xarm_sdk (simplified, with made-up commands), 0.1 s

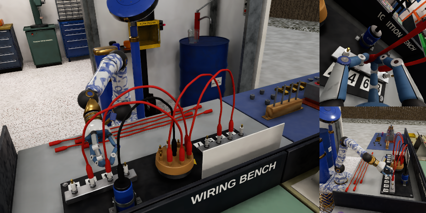R 638 -210 105, 86 -2 -51, 6 -99 14, 8, tips 0 -17 145, 6 8 142, -5 7 143. Base. Camera 1258 -283 592, -82 36 -45, 42 91 -4
arm.set_servo_cartesian([637.9, -210.2, 104.9, 165.0, -58.3, 16.0])
arm.set_gripper_position(49)
arm.move_thumb(0.0, -17.5, 145.0)
arm.move_index(5.5, 8.2, 142.4)
arm.move_middle(-5.0, 7.2, 143.2)
base.move(0.0, 0.0, 0.0)

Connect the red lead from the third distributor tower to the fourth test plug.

arm.set_servo_cartesian([638.4, -210.9, 106.3, 164.7, -58.2, 16.3])
arm.set_gripper_position(127)
arm.move_thumb(0.0, 11.0, 128.0)
arm.move_index(-18.8, -10.9, 118.7)
arm.move_middle(20.3, -11.6, 117.5)
base.move(0.0, -0.1, 0.0)
